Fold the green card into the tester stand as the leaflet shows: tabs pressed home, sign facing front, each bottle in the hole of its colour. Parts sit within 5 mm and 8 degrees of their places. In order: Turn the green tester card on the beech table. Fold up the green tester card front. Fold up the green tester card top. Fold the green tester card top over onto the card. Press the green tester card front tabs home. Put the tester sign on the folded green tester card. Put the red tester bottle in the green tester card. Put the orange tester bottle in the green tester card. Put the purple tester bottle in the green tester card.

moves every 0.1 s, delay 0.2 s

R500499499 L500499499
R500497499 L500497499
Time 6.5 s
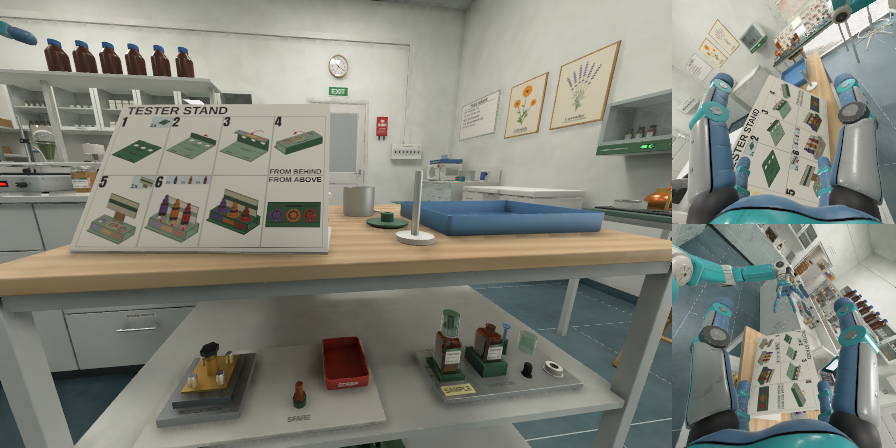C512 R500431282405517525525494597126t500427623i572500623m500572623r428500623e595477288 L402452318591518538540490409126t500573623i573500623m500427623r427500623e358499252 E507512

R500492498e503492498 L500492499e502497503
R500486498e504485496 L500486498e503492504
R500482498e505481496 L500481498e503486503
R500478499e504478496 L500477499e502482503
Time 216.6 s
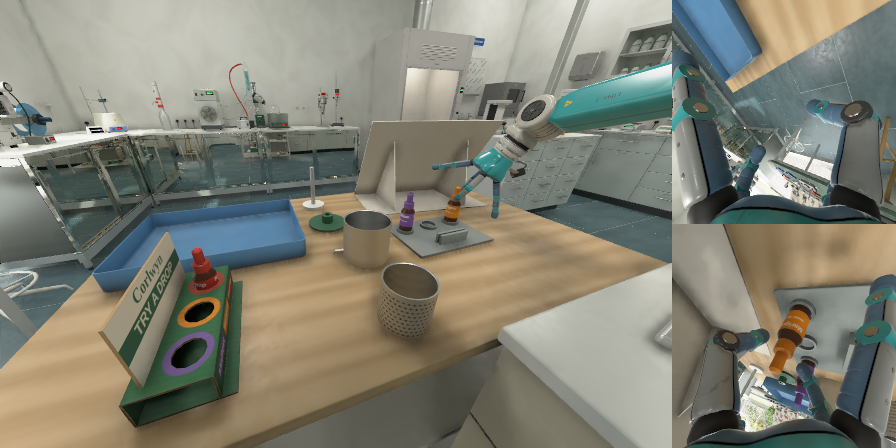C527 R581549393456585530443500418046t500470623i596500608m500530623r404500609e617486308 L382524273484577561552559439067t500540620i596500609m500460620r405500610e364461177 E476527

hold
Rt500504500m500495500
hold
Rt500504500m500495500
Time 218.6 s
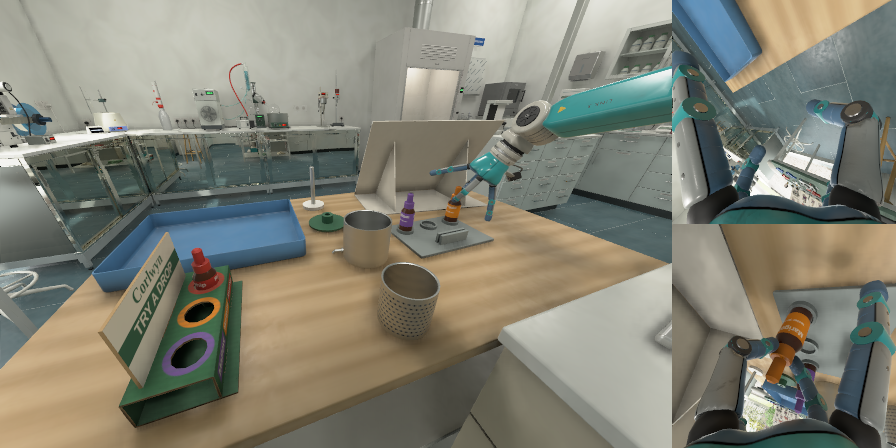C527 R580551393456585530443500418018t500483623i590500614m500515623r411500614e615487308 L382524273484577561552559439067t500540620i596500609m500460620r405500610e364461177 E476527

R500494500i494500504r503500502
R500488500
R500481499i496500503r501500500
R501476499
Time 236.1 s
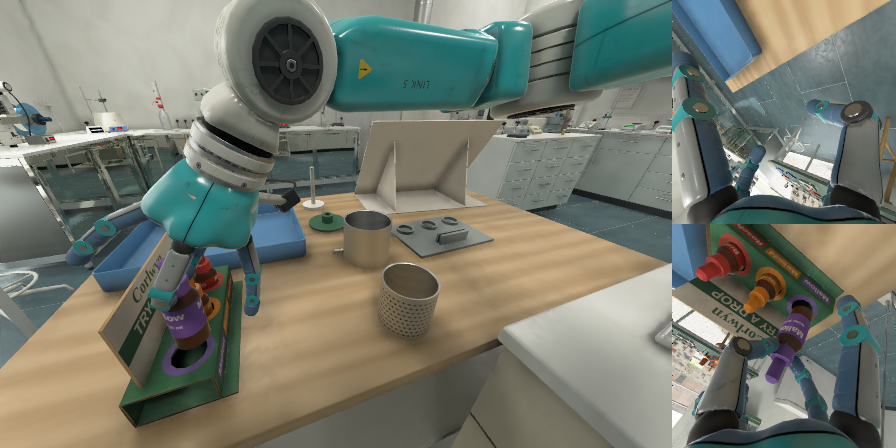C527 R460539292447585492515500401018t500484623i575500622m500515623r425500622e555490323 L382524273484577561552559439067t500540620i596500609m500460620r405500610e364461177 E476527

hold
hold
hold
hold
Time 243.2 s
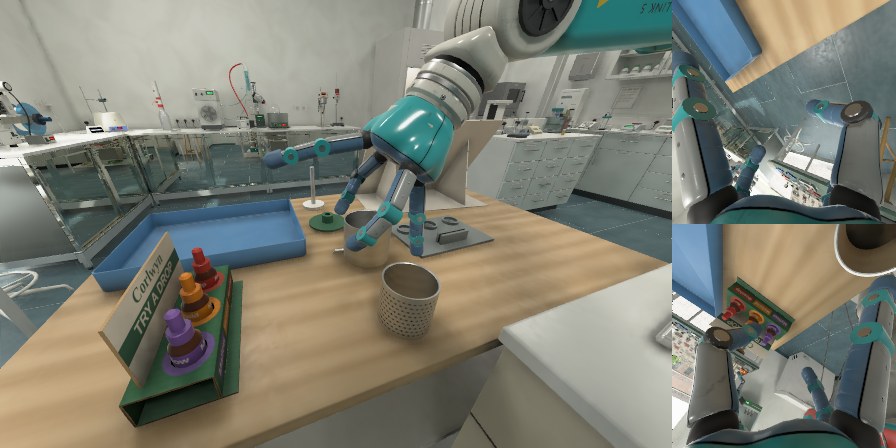C527 R503527305443582491515500401065t500461623i596500609m500540623r404500608e605475316 L382524273484577561552559439067t500540620i596500609m500460620r405500610e364461177 E476527

hold
hold
hold
hold
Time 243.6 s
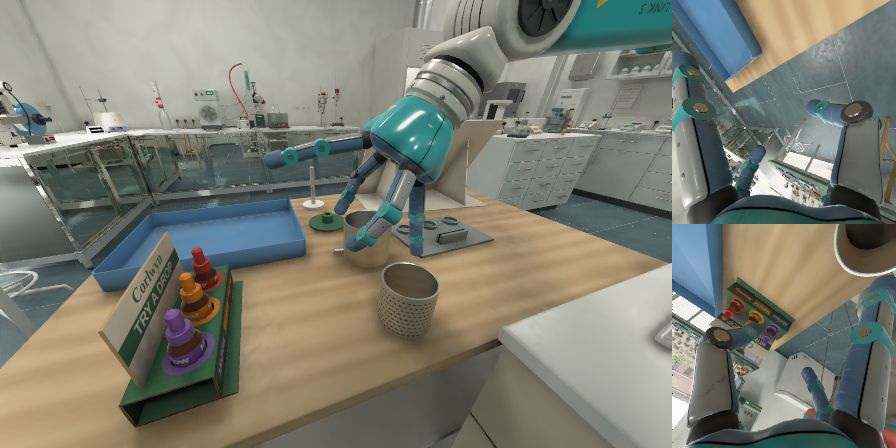C527 R503527305443582491515500401065t500461623i596500609m500540623r404500608e605475317 L382524273484577561552559439067t500540620i596500609m500460620r405500610e364461177 E476527

hold
hold
hold
hold
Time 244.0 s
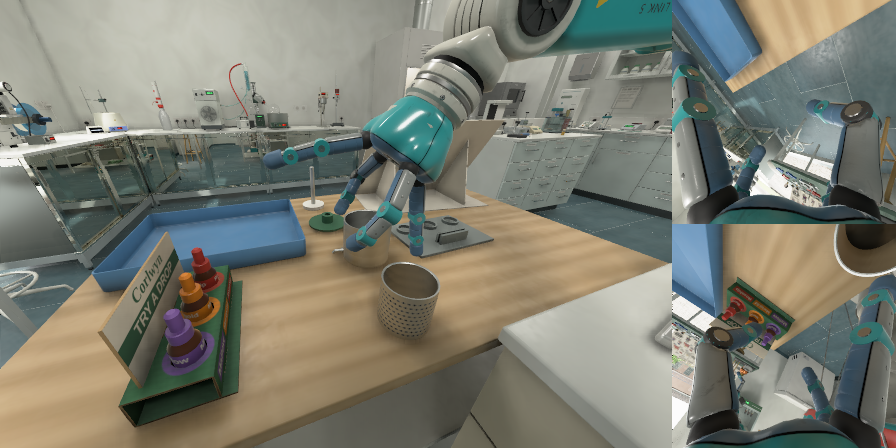C527 R503527305443582491515500401065t500461623i596500609m500540623r404500608e605475317 L382524273484577561552559439067t500540620i596500609m500460620r405500610e364461177 E476527

done
